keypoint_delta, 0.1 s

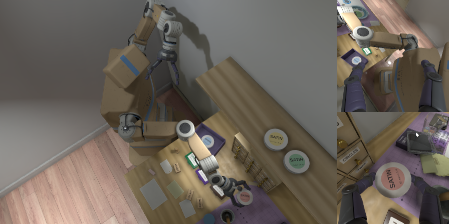R 171 1408 158, 65 67 -35, -46 0 -89, 70, tips 0 -46 146, 0 40 146. L -189 1010 652, -32 71 -63, -94 -34 9, 126, tips 0 75 146, 0 -74 147. Camera 1518, -14 89 42, 99 16 0

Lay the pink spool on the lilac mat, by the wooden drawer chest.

R500521500493499487507499514t500504500i500496500 L500520500499500500499499500
